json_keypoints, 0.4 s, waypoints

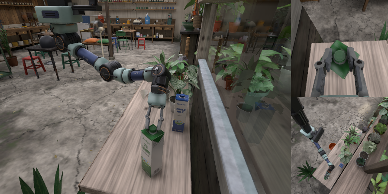R 601 -394 1055, 0 -77 -64, -100 0 0, 32. Base. Camera 676 -869 1449, -19 86 -48, 98 22 1
{"arm": {"points": [600.5, -301.7, 1132.3, 626.8, -393.8, 1055.5, 574.5, -393.8, 1055.4]}, "base": [0.0, 0.0, 0.000]}

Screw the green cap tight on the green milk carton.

{"arm": {"points": [566.3, -309.5, 1132.3, 628.0, -383.7, 1054.8, 571.0, -405.5, 1054.2]}}
